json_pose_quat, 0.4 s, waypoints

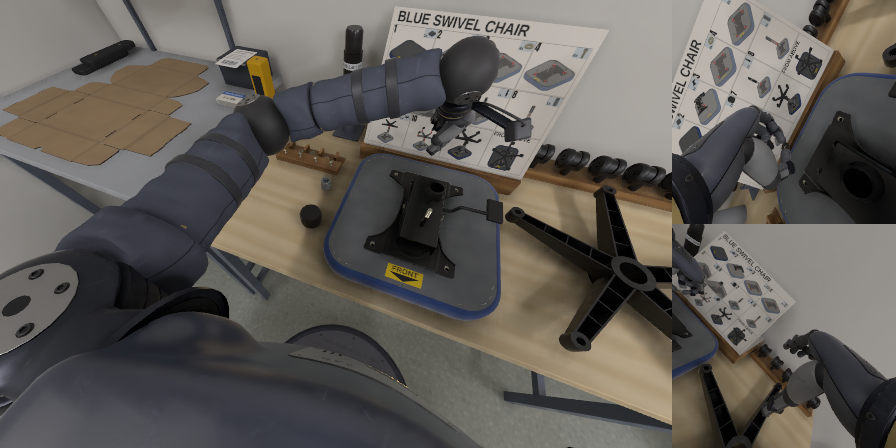R 510 -386 276, 33 11 -94, 88 32 35, 94, tips 15 -8 124, 21 101 125, 4 101 125, -13 102 122, -27 99 105. L 588 -37 142, 10 20 -97, -90 44 0, 3, tips 18 -33 107, 18 -58 108, 6 -44 66, -10 -42 58, -22 -41 53. Base. Head 21 57. Camera 116 25 471, 51 20 -84, 36 -93 0
{"right": {"position": [0.510, -0.386, 0.276], "rotation": [0.102, 0.565, 0.806, 0.143], "gripper": 0.094, "thumb": [0.015, -0.008, 0.124], "index": [0.021, 0.101, 0.125], "middle": [0.004, 0.101, 0.125], "ring": [-0.013, 0.102, 0.122], "little": [-0.027, 0.099, 0.105]}, "left": {"position": [0.588, -0.037, 0.142], "rotation": [0.096, -0.527, 0.842, 0.060], "gripper": 0.003, "thumb": [0.018, -0.033, 0.107], "index": [0.018, -0.058, 0.108], "middle": [0.006, -0.044, 0.066], "ring": [-0.010, -0.042, 0.058], "little": [-0.022, -0.041, 0.053]}, "base": [0.000, 0.000, 0.000], "head": [0.365, 0.990]}

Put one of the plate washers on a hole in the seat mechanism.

{"right": {"thumb": [0.015, -0.008, 0.125], "little": [-0.028, 0.101, 0.104]}, "left": {"position": [0.574, -0.106, 0.109], "rotation": [0.091, -0.581, 0.806, 0.064], "gripper": 0.000, "thumb": [0.018, -0.037, 0.105], "index": [0.019, -0.053, 0.106], "little": [-0.021, -0.041, 0.053]}, "head": [0.362, 0.989]}
